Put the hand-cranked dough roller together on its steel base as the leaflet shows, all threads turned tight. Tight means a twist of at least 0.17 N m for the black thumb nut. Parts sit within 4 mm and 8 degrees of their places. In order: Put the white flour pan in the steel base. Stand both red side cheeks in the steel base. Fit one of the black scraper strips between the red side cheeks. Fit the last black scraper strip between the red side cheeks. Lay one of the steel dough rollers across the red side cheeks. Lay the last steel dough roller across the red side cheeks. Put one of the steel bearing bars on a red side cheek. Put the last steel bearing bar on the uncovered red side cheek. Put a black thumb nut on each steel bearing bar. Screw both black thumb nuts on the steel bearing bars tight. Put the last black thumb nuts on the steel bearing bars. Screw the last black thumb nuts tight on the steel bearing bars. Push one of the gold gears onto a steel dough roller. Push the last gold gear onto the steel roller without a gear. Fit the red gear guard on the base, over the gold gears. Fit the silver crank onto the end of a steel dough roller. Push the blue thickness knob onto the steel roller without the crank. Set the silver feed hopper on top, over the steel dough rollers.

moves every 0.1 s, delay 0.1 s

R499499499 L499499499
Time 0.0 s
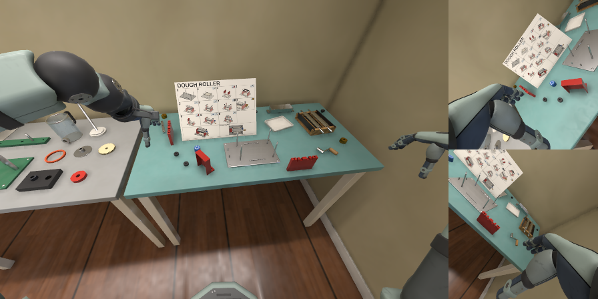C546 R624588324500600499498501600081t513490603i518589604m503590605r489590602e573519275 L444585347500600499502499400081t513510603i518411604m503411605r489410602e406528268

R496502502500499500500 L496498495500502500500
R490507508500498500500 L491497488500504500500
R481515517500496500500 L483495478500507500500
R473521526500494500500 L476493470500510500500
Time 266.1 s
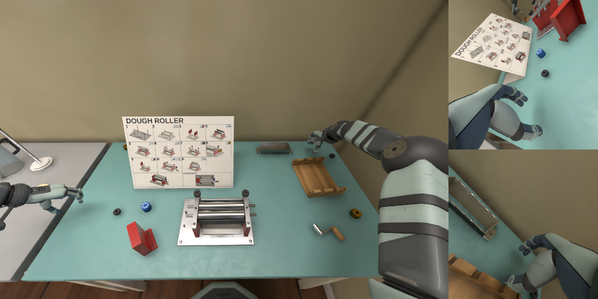C546 R603639387501600499510501600049t512508604i520570605m506570605r492534556e587560299 L366639314499600500428499431049t512491605i520430605m505430605r492466555e379552248

hold
hold
B500496500
R501500499 B501484500
B501468500
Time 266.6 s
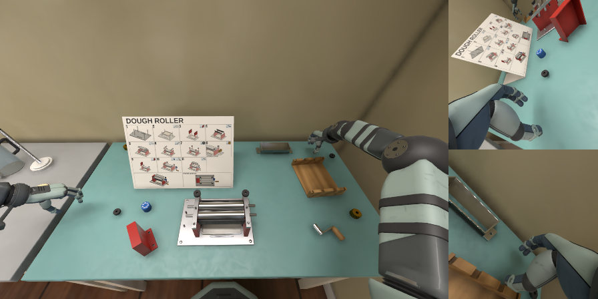C546 R603639387501600499510501600049t512508604i520570605m506570605r492534556e589560299 L366639314499600500428499431049t512491605i520430605m505430605r492466555e382552248

B502455500
B502447500
B503446500
L500500498 B502452500
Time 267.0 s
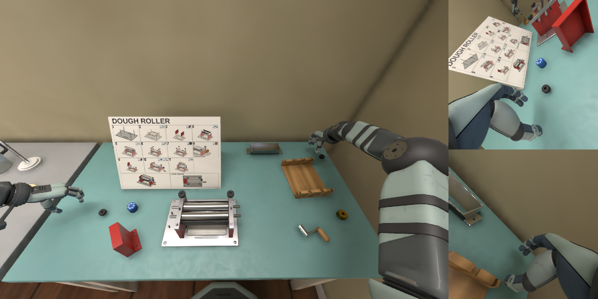C546 R604640387500600499510501600049t512508604i520570605m506570605r492534556e590561299 L366638314499600500428499431049t512491605i520430605m505430605r492466555e382552248

B502465500
B501482500
hold
hold
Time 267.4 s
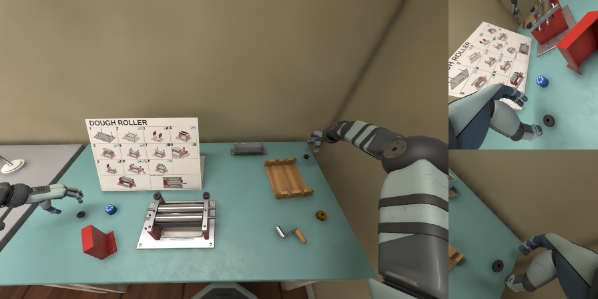C546 R602640387500600499510501600049t512508604i520570605m506570605r492534556e584560299 L365638314499600500428499431049t512491605i520430605m505430605r492466555e377552247

hold
hold
hold
hold
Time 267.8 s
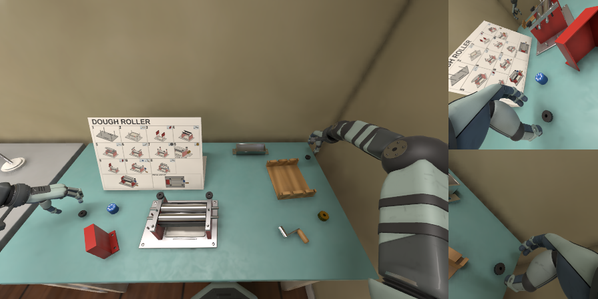C546 R603639387501600499510501600049t512508604i520570605m506570605r492534556e588560299 L366639314499600500428499431049t512491605i520430605m505430605r492466555e380552248

hold
hold
R499507498 L499508498
R499515498 L500517498
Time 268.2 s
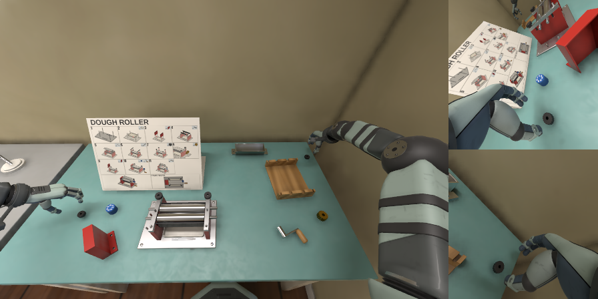C546 R603639387501600499510501600049t512508604i520570605m506570605r492534556e587561299 L366639314499600500428499431049t512491605i520430605m505430605r492466555e379553248

R500520498 L500521498
R500518498 L500519498
R500512498 L500512498
R500504498
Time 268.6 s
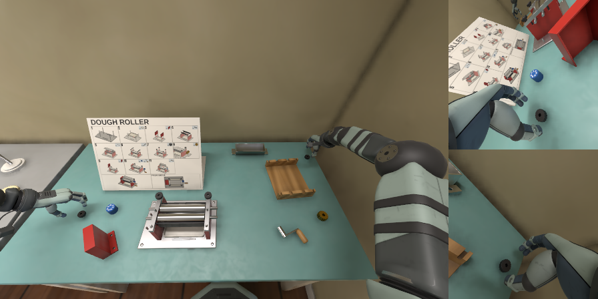C546 R603647387501600498510502600049t512508604i520570605m506570605r492534556e587565300 L366648314499600500428499431049t512491605i520430605m505430605r492466555e378558249

hold
hold
hold
hold
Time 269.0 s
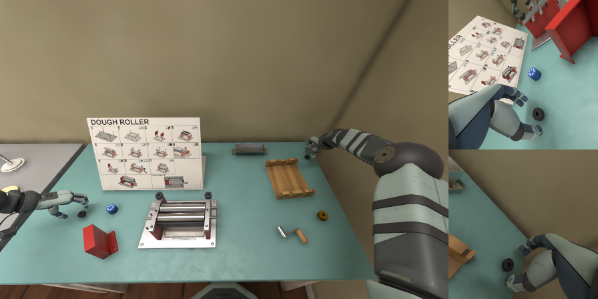C546 R603648387501600499510501600049t512508604i520570605m506570605r492534556e587565301 L365648314499600500428499431049t512491605i520430605m505430605r492466555e378558250

R501509499t500505500i500496500m500497500 L502508499500499500500t500497500i500503500m500504500
R501518499t500508500i500493500m500493500 L503516499t500493500i500507500m500507500
R501519499t500511500i500490500m500490500 L503518498t500490500i500510500m500510500
R500513499t500511500i500489500m500489500 L502512499t500489500i500511500m500511500
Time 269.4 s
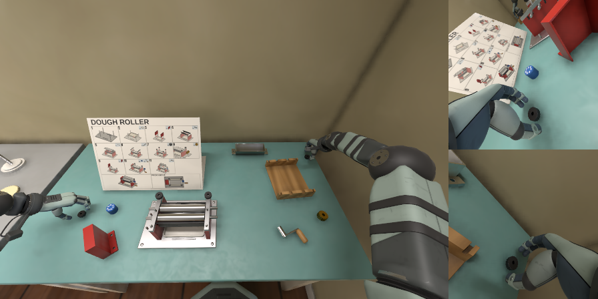C546 R603653387501600498510502600037t512515604i520564605m506564605r492534556e587570301 L366653314499600500428499430038t512486605i520436605m505436605r492466555e377561251

R500507498t500510500i500488500m500489500 L501507499t500489500i500512500m500511500
R500504498t500504500i500495500m500495500 L501503499t500496499i500502499m500502499
Rt501509498i499496499m499495499r500500499 Lt502482495i499509498m500509497r500500499
Rt503524491i498489496m499489495r500500497 Lt504469486i498515494m500515493r500500497
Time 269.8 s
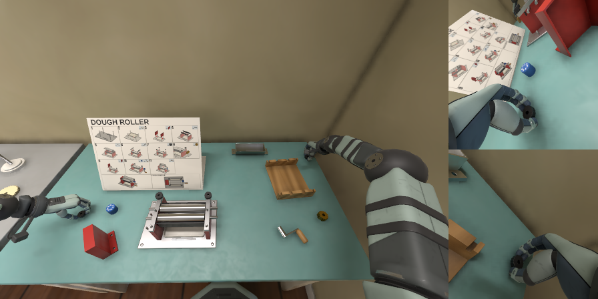C546 R603655387501600499510501600020t512522604i520555605m506556605r492534555e587572302 L366656314499600500428499430021t513477604i520444605m505444605r492466555e377563251

Rt505536482i498482493m499483492 Lt505461479i497522491m499520490
Rt505536481i498480492m499482491 Lt505464480
Ri497479491m499481491r500500498 Li497522491m500519491r500500498
Rt503529487i497482494m500484493r500500498 Lt503466482i498523491r500500498
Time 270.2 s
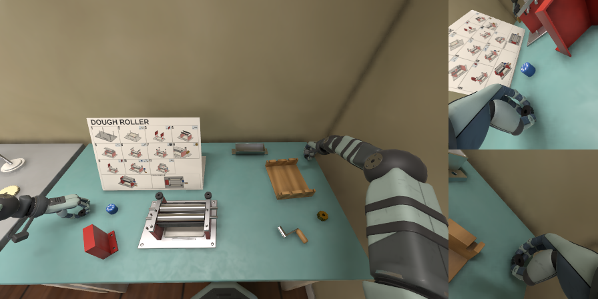C546 R603656387501600499510501600015t513526603i520555605m502553604r492534552e586572302 L366656314499600500428499430013t516472603i518445605m499448603r492466552e377563251

R501498499t502524490i498484495m503488495r500500498 L501497498t500467482r500500498
R501491499r500500498 L501488498m505515492r500500498
R500481498t500524490i498486495m501490496r500500498 L502478499t497469484i499522491m505514493r500500498
R497474495500498500500t500522492i497488496m500491496r500501498 L506470499t496472486i499521492m504513494r500500498
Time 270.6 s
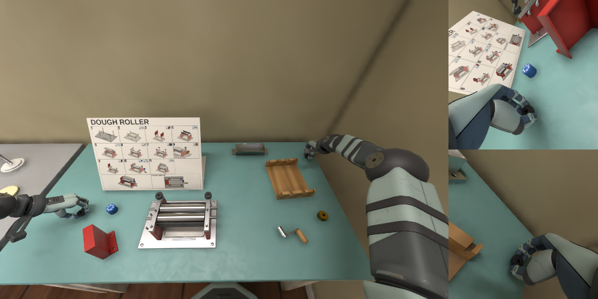C546 R602652387501600499510501600016t513525604i521554605m506554605r492534550e587569301 L366651314499600500428499430015t517473604i518444605m504447604r492466550e378559250

R491471490500495500500t501519493i497490496m499491496r500501498 L514466499t495474488i499518494m501513494r500499498
R478474481500488500500t502517494i497490497m500491496 L529461500t494476490i499515495m500511495e513465496
R465478472500481500500i498491497m500492497r500501498 L542459501500501500500t496478491i500513496m501510495e522455503
R457482466500477500500 L551459502t499480492i499511496m501510495r499499499e530451510
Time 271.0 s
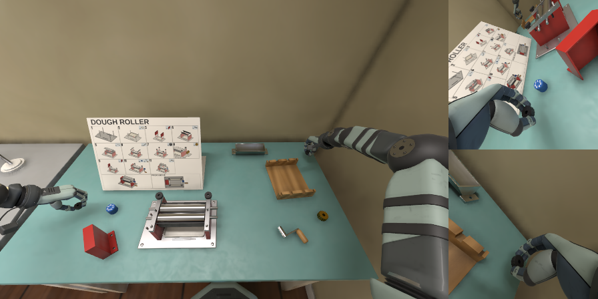C546 R594642380501600499494501600017t511525604i520554605m505554605r492535548e589554296 L377636315499600500428499430016t508474603i520447605m504445605r492465548e383545248

R454482464500476500500t503522492i498488496m499489496r500501499 L556461503500501500500t503482494i499509497e537451515
R454484463499476501500t504526489i498486495m499487494 L559469503t506483495i498508497m500513495e542457519
R452484464499475501500t505530486i497483493m499485492 L561477503t508479493i498509497m499515494e547463524
R452486463500474500500 L564485503500501499500t508476491i497510496e545472523
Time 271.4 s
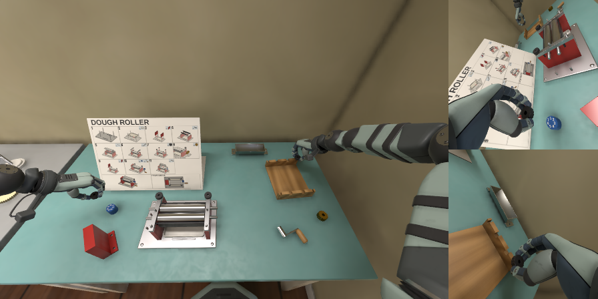C546 R574635365501600499460501592016t511525604i520554605m505554605r492536547e588541289 L400623317498600500428499431016t508475604i521448605m506445605r491464547e400526256

R452486463500475500500m500485493 L566491503m499514494
R453487463499475500500t505531485 L566496503500501499500t506475490
R452486462499475500500 L566497503i498511496
R452487463500475500500t504530486i498484494m499486494 L565498503500502500500t505474489i498512495m500514493
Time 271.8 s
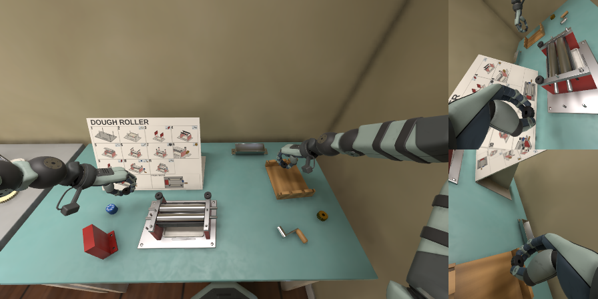C546 R554629350501600499430501572016t512525604i519554605m506554604r492536547e585532284 L428621319499600500427499432016t510475604i520447605m505445605r491464547e415518261

R452487463500475501500e490487493 L566498503t505473489i498513495
R453487463499475501500t503523491i499488496m499490496e489488494 L566498504m499515493
R454486463499475500500t502519493i499489496m500491496 L566498504
R454486463500476500500 L565498503501501499500
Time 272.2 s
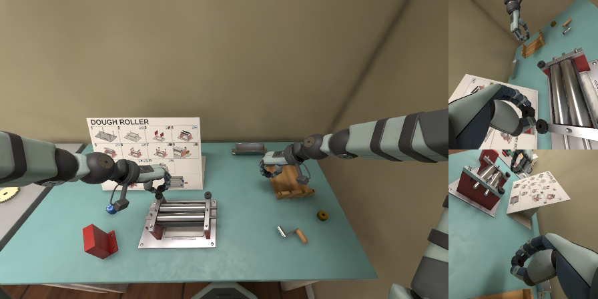C546 R535624335501600500409501542016t512525604i520554605m504554605r492536547e579526281 L455620321499600500426499433016t511475604i521447605m504446604r491464547e430515266

R457487466500478500500t502518494i498490497 L561497503e533499510
R465490472500482500500 L549498502
R476493481500487500500 L534498501500501500500
R488496490499493501500t503520493i498489496 L517499500
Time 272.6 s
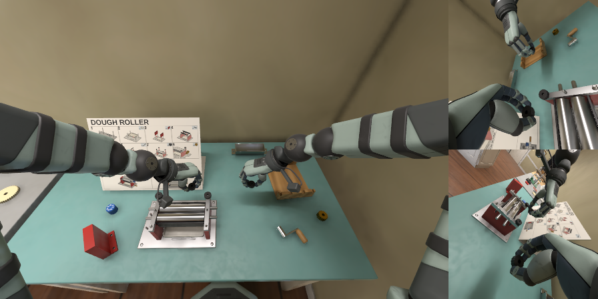C546 R520620324501600500402501517017t512524604i520554605m505554604r492536547e572522280 L476620323499600500425499434016t512475604i521447605m504446604r491464547e443515269

R496498496
Rt503522492i498488496 L500499500501500499500
Rt503523491m500490496 L499499499
hold
